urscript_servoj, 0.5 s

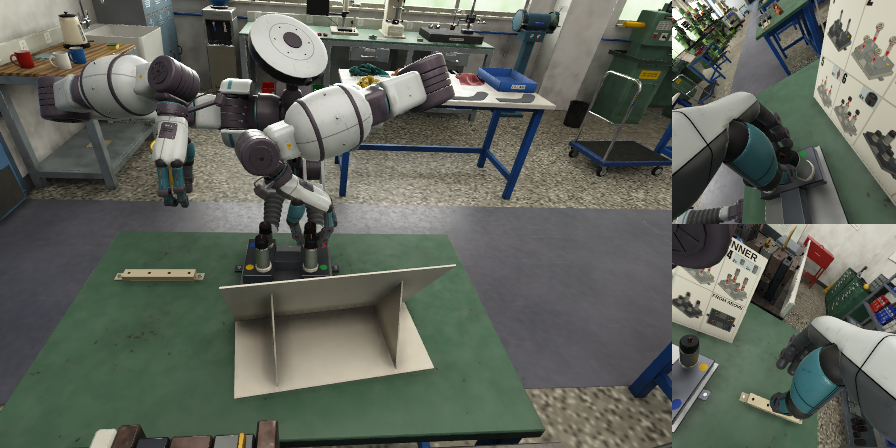R joints 152 64 -85 126 80 -90 66, 650 -242 243, 0 0 -100, 100 -9 0, 40, tips 21 28 154, 34 87 155, 9 88 154. L joints 160 18 -115 98 112 -110 167, 694 56 148, 0 0 -100, 15 -99 0, 25, tips 21 -34 154, 35 -80 155, 9 -80 155. Torso joints 249. Base. Camera 1422 32 717, -81 9 -58, 7 100 6
servoj([2.6528, 1.1123, -1.4901, 2.1929, 1.3954, -1.5788, 1.1516]) # right
rq_move(170) # right
set_thumb([0.021, 0.028, 0.154]) # right
set_index([0.034, 0.087, 0.155]) # right
set_middle([0.009, 0.088, 0.154]) # right
servoj([2.7959, 0.3138, -2.0037, 1.7087, 1.9507, -1.9245, 2.9185]) # left
rq_move(201) # left
set_thumb([0.021, -0.034, 0.154]) # left
set_index([0.035, -0.080, 0.155]) # left
set_middle([0.009, -0.080, 0.155]) # left
set_torso([0.249])
set_base([0.000, 0.000, 0.0000])

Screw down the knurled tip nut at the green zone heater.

servoj([2.6499, 1.1109, -1.4924, 2.1924, 1.3927, -1.5771, 1.1525]) # right
rq_move(171) # right
servoj([2.8144, 0.4472, -1.9506, 1.9644, 1.5553, -1.7352, 2.3089]) # left
rq_move(238) # left
set_thumb([0.024, -0.056, 0.147]) # left
set_index([0.033, -0.070, 0.151]) # left
set_middle([0.008, -0.070, 0.150]) # left
set_torso([0.250])
set_base([0.000, 0.000, 0.0003])
